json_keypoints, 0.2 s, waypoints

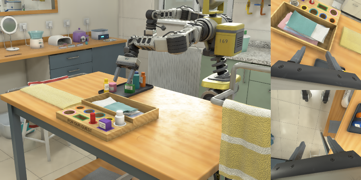R 429 25 183, 0 1 -100, -31 95 1, 75. L 262 554 117, -3 57 -82, 100 6 1, 69. Base. Camera -643 1752 553, 54 -78 -31, -82 -57 1
{"right": {"points": [428.9, 24.1, 302.8, 443.4, -20.4, 182.6, 414.3, 70.0, 183.1]}, "left": {"points": [265.5, 485.6, 214.8, 306.6, 556.9, 116.9, 218.1, 552.1, 116.3]}, "base": [0.0, 0.0, 0.000]}

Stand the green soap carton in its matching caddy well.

{"right": {"points": [429.0, 24.0, 302.7, 443.5, -20.4, 182.4, 414.4, 69.9, 182.9]}, "left": {"points": [286.0, 442.3, 213.7, 323.3, 515.8, 115.8, 235.2, 506.3, 115.2]}}
